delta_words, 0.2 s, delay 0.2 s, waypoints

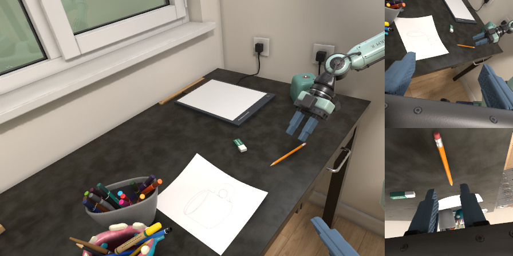R 250 510 658, -57 73 -38, 55 0 -84, 34. L 57 287 161, -3 41 91, 92 -35 18, 94. Camera 576, -7 56 83, 99 13 0

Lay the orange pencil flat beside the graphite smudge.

R left 16 down 33 near 11 tipaway 0
